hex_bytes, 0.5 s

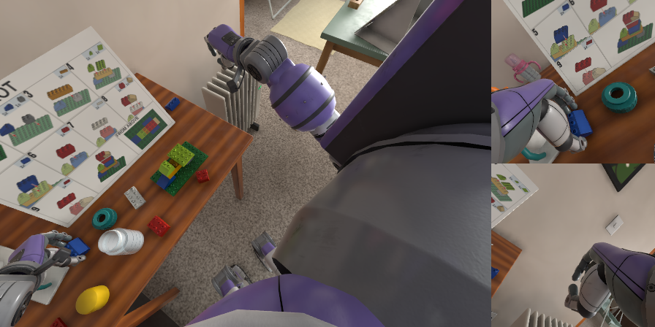R -83 375 504, -27 83 50, -59 -55 59, 1, tips 17 35 106, 18 59 108, 6 44 74, -10 40 66. L -435 514 -7, 0 100 0, 82 0 -57, 52, tips 15 -13 124, 24 -82 126, 6 -80 126, -10 -40 66. Base. Head -40 66. Camera 537, 0 91 41, 100 0 0

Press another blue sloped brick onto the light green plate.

800800800800800800FCF800800800800800800800800800800800800807802832800800800B038028028018008818007FF8197F6800800800800800800800800
